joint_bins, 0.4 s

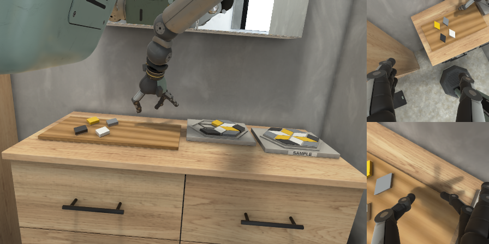R joints 98 23 -127 84 -35 -10 -150, 705 -115 83, 48 16 -86, 50 -86 11, 52, tips 0 -36 145, 23 102 129, 0 34 147, -23 103 129. L joints -53 107 85 144 -84 11 -138, 425 265 333, 41 -13 -90, -51 -85 -11, 126, tips 0 76 145, 23 -74 147, 0 -74 147, -23 -74 147. Torso joints 816. Base. Camera -208 -209 315, 96 -4 -29, -2 -100 7

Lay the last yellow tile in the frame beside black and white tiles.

118 90 142 106 114 132 146 104 128 128 128 128 128 128 128 128 128 128 128 128 128 128 128 128 128 128 128 255 128 128 128 128 128 128 128 128 128 128 128 128 128 128 128 128
